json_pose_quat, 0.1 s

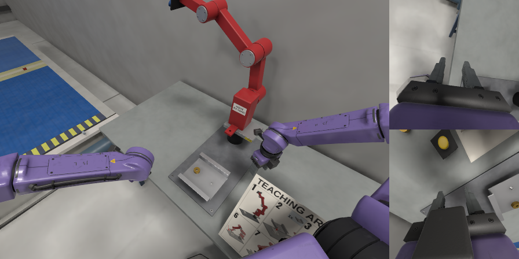R 377 -381 120, 1 1 -100, -12 99 1, 50. L 503 75 165, 49 13 -86, 50 -85 16, 42. Base. Head -18 48. Camera 125 -25 747, 64 -21 -74, -31 -95 0
{"right": {"position": [0.377, -0.381, 0.120], "rotation": [0.003, -0.059, 0.998, 0.006], "gripper": 0.050}, "left": {"position": [0.503, 0.075, 0.165], "rotation": [0.006, 0.924, 0.274, 0.266], "gripper": 0.042}, "base": [0.000, 0.000, 0.000], "head": [-0.315, 0.837]}

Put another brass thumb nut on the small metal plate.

{"right": {"position": [0.328, -0.422, 0.105], "rotation": [0.000, -0.315, 0.949, 0.003]}, "left": {"position": [0.503, 0.075, 0.166]}, "head": [-0.312, 0.837]}
